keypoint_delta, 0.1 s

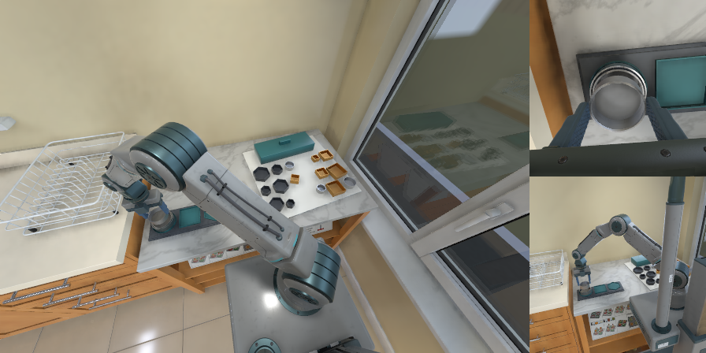R -433 636 334, -1 100 0, 97 1 26, 67. Base. Head -15 51. Camera 735, 0 77 64, 100 0 0

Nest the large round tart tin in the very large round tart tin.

R501506499504500501495500499 B500500500 E500500
